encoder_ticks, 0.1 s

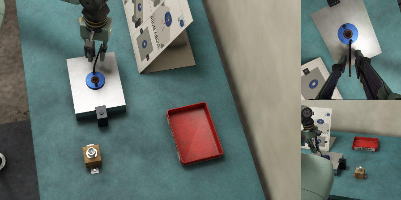R joints -73 107 66 108 57 104 70, 617 76 113, -6 -14 -99, -91 41 0, 22. Torso joints 520. Base. Camera 552 -738 1443, 13 42 -90, 98 -21 4
1219,3266,2794,3271,2695,3229,2845,22,520,0,0,2048

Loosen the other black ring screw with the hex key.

1221,3269,2795,3271,2696,3230,2844,0,520,0,0,2048
